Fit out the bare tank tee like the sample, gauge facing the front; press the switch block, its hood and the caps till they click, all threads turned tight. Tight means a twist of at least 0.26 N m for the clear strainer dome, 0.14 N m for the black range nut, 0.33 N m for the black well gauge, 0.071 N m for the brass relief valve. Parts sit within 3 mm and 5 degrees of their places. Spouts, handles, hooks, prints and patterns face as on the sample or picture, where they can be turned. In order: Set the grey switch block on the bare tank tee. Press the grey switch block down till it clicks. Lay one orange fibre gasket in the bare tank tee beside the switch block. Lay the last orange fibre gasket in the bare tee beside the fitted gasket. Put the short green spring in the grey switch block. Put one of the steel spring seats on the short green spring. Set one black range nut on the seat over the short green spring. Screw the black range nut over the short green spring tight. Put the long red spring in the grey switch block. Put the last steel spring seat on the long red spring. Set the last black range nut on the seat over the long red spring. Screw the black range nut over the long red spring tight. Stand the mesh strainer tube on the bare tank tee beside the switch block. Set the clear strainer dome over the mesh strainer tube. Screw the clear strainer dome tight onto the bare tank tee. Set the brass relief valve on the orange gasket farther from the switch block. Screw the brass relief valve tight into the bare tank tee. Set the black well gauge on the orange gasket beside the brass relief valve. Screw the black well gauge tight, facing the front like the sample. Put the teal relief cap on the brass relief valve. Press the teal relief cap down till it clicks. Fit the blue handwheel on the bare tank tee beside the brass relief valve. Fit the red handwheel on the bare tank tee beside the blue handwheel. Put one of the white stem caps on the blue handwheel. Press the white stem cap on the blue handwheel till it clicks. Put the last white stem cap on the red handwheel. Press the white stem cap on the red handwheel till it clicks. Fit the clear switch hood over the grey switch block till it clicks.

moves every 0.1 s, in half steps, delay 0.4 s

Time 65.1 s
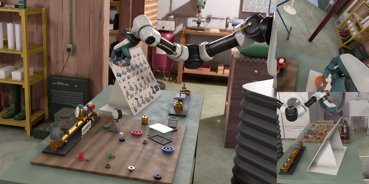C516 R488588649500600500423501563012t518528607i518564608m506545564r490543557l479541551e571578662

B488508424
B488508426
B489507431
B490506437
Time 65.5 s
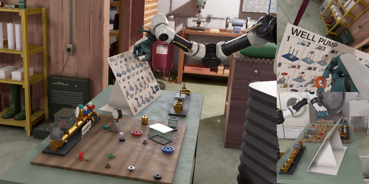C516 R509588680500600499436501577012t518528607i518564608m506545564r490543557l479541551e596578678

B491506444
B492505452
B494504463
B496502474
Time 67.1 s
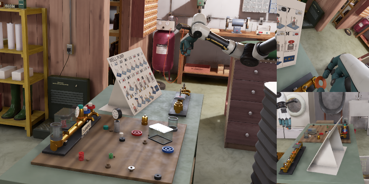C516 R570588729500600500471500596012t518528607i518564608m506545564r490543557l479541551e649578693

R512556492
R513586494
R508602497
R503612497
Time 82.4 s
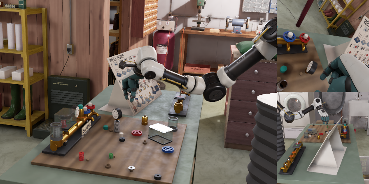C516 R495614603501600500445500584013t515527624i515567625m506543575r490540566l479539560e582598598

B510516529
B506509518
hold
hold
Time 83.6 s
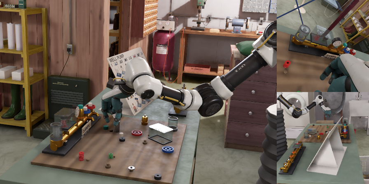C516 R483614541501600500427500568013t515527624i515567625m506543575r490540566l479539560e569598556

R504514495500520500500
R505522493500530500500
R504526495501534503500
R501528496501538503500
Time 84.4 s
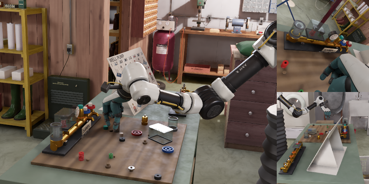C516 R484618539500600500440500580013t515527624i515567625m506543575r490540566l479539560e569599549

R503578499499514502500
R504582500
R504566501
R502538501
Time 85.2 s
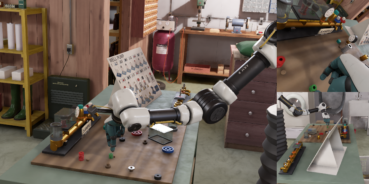C516 R484639539500600500470500595013t515527624i515567625m506543575r490540566l479539560e569599539

R503506499
R503516499
R503522499501500498500
R503524499
R501518498
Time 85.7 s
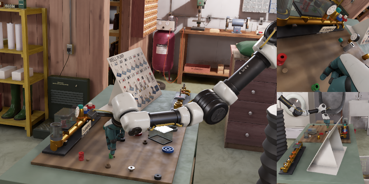C516 R484641539500600500470500595013t515527624i515567625m506543575r490540566l479539560e569599539

hold
hold
hold
Rt500504500i500496500
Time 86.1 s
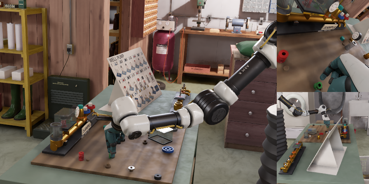C516 R484644539501600500470500595013t515527624i515567625m506543575r490540566l479539560e569599538

hold
Rt500504500i500496500
Rt500504500i500496500
Ri500496500
Rt500504500i500496500
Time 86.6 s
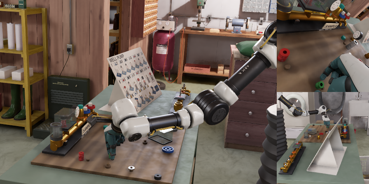C516 R484645539501600500470500595012t515527624i515566625m506543575r490540566l479539560e569599537

Rt500504500i500495500
R502498501t500503499i500497499m500500499r500500499
R502488501t501506498i501493498m500500497r500500498l500500498
R501474503500498500500t502511496i502490496r500500497l501500497
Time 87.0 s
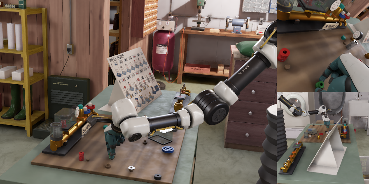C516 R484645539501600500470500595005t515532624i516561625m506543575r490540566l479539560e569599538

R501456509500492500500m500500497r500500497
R497444518500486500500t502511497i502489496m500500497r500500497l501501497
R492440538500476500500t501511497m500500497r500500497
R487440555499468502500m500500497r500500497l500500498
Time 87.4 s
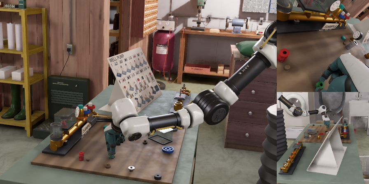C516 R484645539501600500470500595003t515533624i516559626m506544574r490540566l479539560e569599538

R483442566499466502500m500500497r500500497l500500498
R481444570500466500500
R481444570500464500500t502511497m500500497r500501497l500501498
R481444570500464500500
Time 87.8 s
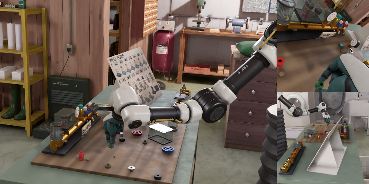C516 R482634542501600500461500592001t515534624i516558625m506544570r490540562l479540555e569599544

R482446568499464502500m500500497l500501498
R484448564499468502500
R488456553500474500500m500501498r500501499l500501499
R491468539500480500500
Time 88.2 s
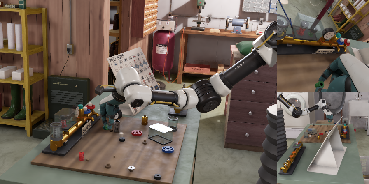C516 R479624555500600500442500582001t514535624i516558625m507544567r490540559l479540553e568595564

R495482519500488500500
Rt503511497r500501499
R501500498
hold
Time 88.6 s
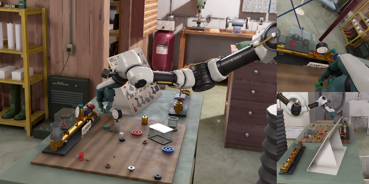C516 R475614569500600500425500566001t514535624i516558625m507544564r490541557l478541551e568582586

hold
B499499497
B496498488
B492496475
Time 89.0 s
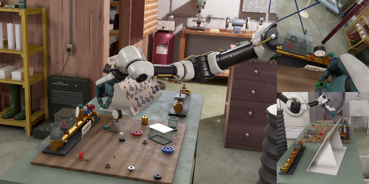C516 R474610572500600500420500560002t515535624i516558625m507545563r490542556l478542551e568577591

B487493462
B483491451
B480489441
B477488434
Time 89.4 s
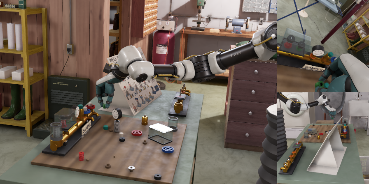C516 R475610575500600500421500561002t515535624i516558625m507545563r490542556l478542551e569577593

B476487428
B475487425
B475488426
B475488428
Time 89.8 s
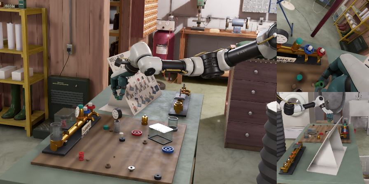C516 R486610603500600500429500570002t515535624i516558625m507545563r490542556l478542551e585576612

B477489433
B479489439
B483491448
B486493458
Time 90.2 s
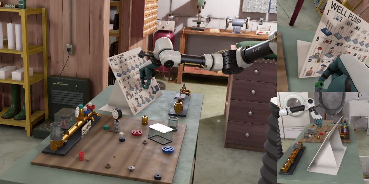C516 R520611655500600500448500586002t515535624i516558625m507545563r490542556l478542551e614577636

B490495471
B495497484
hold
hold
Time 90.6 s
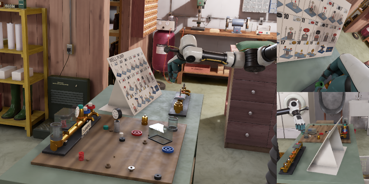C516 R550610684500600500464500593002t515535624i516558625m507545563r490542556l478542551e642577652

hold
hold
hold
hold
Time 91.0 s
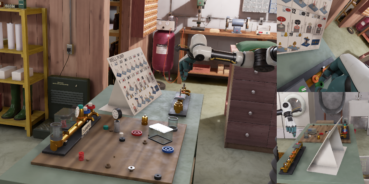C516 R565610696500600500471500596002t515535624i516558625m507545563r490542556l478542551e651577655

hold
hold
hold
R498518495
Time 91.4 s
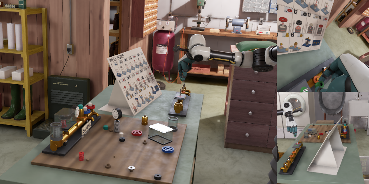C516 R564610695500600500471500596002t515535624i516558625m507545563r490542556l478542551e651577655

R497536492
R497546492500498500500
R498540495
R499526497
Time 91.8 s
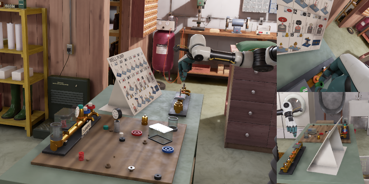C516 R564610695500600500471500596002t515535624i516558625m507545563r490542556l478542551e651577655

hold
hold
hold
R501504498
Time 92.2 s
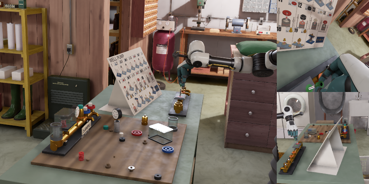C516 R564619695500600500470500595002t515535624i516558625m507545563r490542556l478542551e650582651

R503508499
R503510499
R501510498
R501512498
R501512498
R501512498
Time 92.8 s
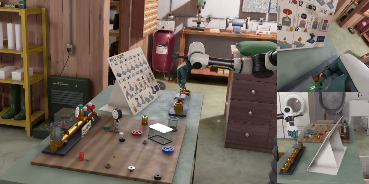C516 R564619695500600500470500595002t515535624i516558625m507545563r490542556l478542551e650583651

R501512498
R499512497
R499512497
R501512498
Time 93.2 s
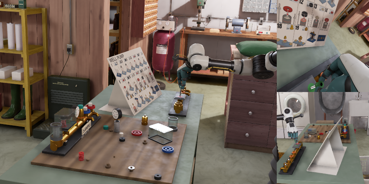C516 R564622695500600500470500595002t515535624i516558625m507545563r490542556l478542551e650584650

R501512498
R501512498
R501512498
R501512498
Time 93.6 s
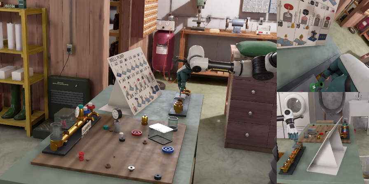C516 R564624695500600500470500595002t515535624i516558625m507545563r490542556l478542551e650586649

R501512498
R501512498
R501512498
R501510498
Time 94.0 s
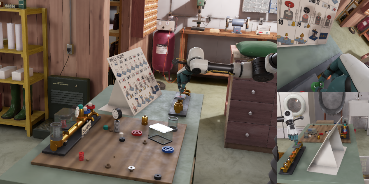C516 R564626695500600500470500595002t515535624i516558625m507545563r490542556l478542551e650587648

hold
hold
Rt502509498i501493498r500501500
Rt500503499i500497499
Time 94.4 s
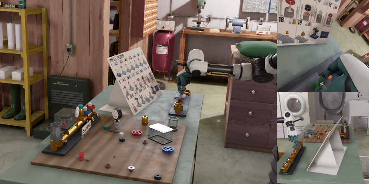C516 R564629695500600500470500595002t515535624i516558625m507545563r490542556l478542551e650588647

Rt500499500i500501500r500499500
R501500498t500497500i500503500r500499500
R501486498t500495500i500505500
R500466496
R497440490502498501500m500499503r500499502l500499502
R492428477500496500500i499501500m500498504r500499504l501498503
R477440448500488500500i499501500m500497505l501498505
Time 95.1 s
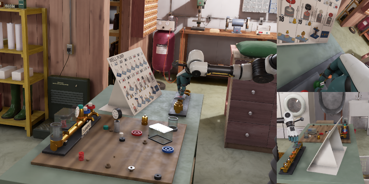C516 R564629695500600500470500595006t515532624i516561625m507545563r490542556l478542551e650588647

R461468418500482500500m500500507r500499506l500499503
R454490398501478498500l500500502
R449498394501476498500r500500504l500500502
R451500395500476500500m500500502r500500502
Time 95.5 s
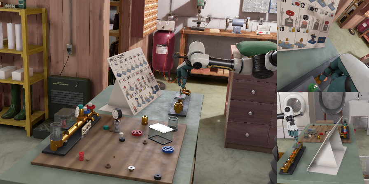C516 R563619693500600500469500595010t515529624i516564625m507544566r491541558l478541553e650584650

R451502395500478500500m499500502r500500502l500500502
R452502396500478500500l500500502
R451502395500478500500
R452500396500476500500l501500501
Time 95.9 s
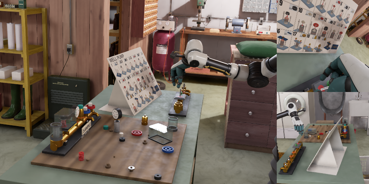C516 R553614672500600501454500589011t515529624i515565625m507544572r491540564l478539557e643592641

R451502393500476500500
R452502396500478500500
R452502396500478500500
R452500396499478502500
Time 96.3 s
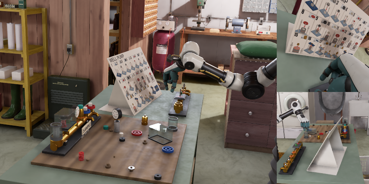C516 R543614652500600501441500580010t515529624i515565625m506543574r491540566l478539559e632600624

R454504396499478502500
R457516402500478500500
R461534412500478500500
R475568443499482502500
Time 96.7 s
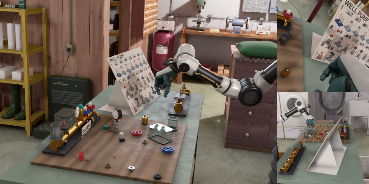C516 R533614631500600501428500570010t515529624i515565625m506543574r491540566l479539559e623603605

R490592475499488502500
R501592496500494500500
R504570500
R503538499
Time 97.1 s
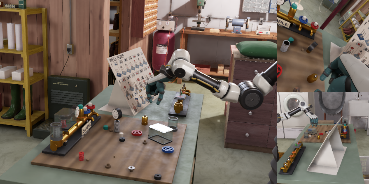C516 R525618614501600501419500559010t515529624i515565625m506543574r491540566l479539559e618602590

hold
hold
hold
hold
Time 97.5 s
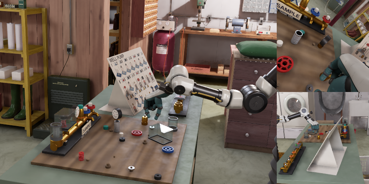C516 R523635611501600501416500555010t515529624i515565625m506543574r491540566l479539559e622605588

R501520496497498501500t500495500i500504500
R502536494
R502532494
R501512496
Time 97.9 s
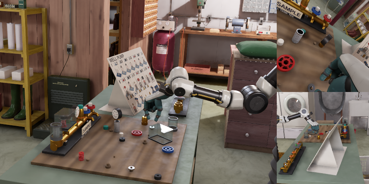C516 R523636610500600501416500555010t515529624i515565625m506543574r491540566l479539559e622605588

hold
hold
R503510499
R503520499
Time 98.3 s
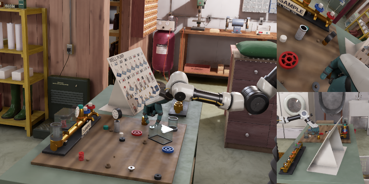C516 R523641610500600499416500554017t515524624i515569625m506544574r491540566l479539559e623606588

R501526498
R501524498502500501500
R501514498
hold
R501500498
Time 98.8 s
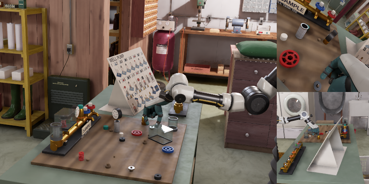C516 R523643610500600500416500554017t515524624i515569625m506544574r491540566l479539559e623606588

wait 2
Rt500506500i500495500
hold
Rt500506500i500495500
Rt500505500i500495500
Rt500502500i500495500
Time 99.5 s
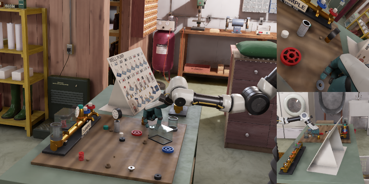C516 R523645610500600500416500554017t515524624i515569625m506544574r491540566l479539559e624606587

Rt500499500i500495500
Rt500505499i500496499
R503498499t501511497i501492497m500500498r499501498l500500498
R503486499t501517495i502488495m501500497r500500497
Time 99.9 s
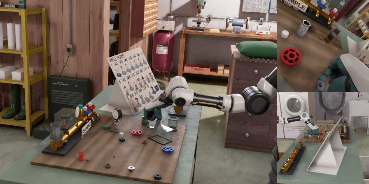C516 R523645610500600500416500554009t515530625i516564626m506543574r491540566l479539559e624606587

R501468498i502487495l500500497
R501442498t501515495i502486495m500500497r500500497
R501422498t501515496m500500497r500500497l501501498
R503404499m500500497r500500497l501501498
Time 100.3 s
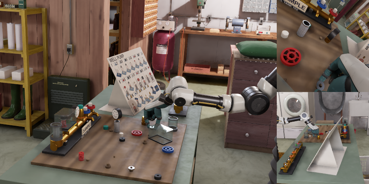C516 R523645610500600500416500554007t515530625i515561626m506544574r490540566l479539559e624606587

R505396504
R514404525500506500500m500500497r500500497l500500498
R527426551501512498500
R540460580501516498500m500500497r499501497l500500498
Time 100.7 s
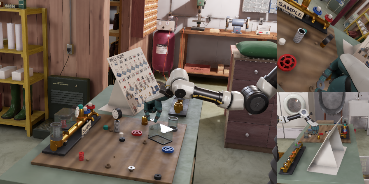C516 R523635610499600500416499554006t515532624i515561625m506544570r490540562l479540556e622605588

R547484595500518500500
R551500601500518500500m500500497l500501498
R551500601500518500500
R551500601500518500500m500501498r500502499l500501499
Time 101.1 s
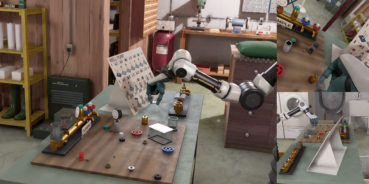C516 R525618613499600500417499556006t515531624i515561625m507544567r491540559l479540554e619602592

R551500601500518500500
R551500601501518498500
R551500601501518498500
R550500599500518500500
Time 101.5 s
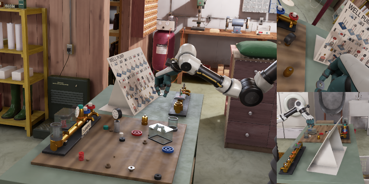C516 R535614635500600500426500567006t515532624i515561625m507544563r490541557l478541551e625603609

R549500601500518500500
R549498601500518500500
R551500601500518500500
R550500599500518500500
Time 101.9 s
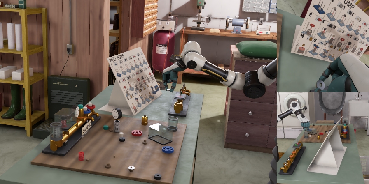C516 R545614656500600500435500576006t515532624i515561625m507545563r490542556l478542551e636599629

R547502595500518500500
R539508577502514501500
R528514554502510501500
R515512527
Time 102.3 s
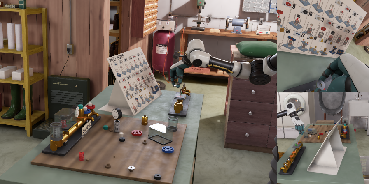C516 R555614677500600500445500583006t515532624i515561625m507545563r490542556l478542551e647587647

hold
hold
R499500497
hold
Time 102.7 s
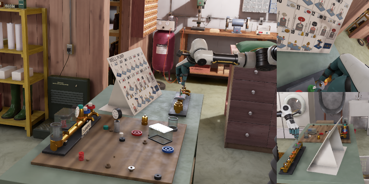C516 R563616693500600500453500588006t515532624i515561625m507545563r490542556l478542551e655576656

hold
hold
R499502497
hold
hold
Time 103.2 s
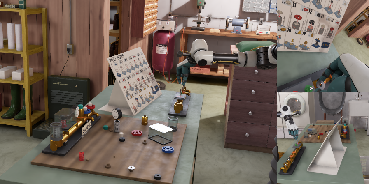C516 R564616695500600500454500589006t515532624i515561625m507545563r490542556l478542551e656575657

hold
R499520497
R500534496
R500530496
hold
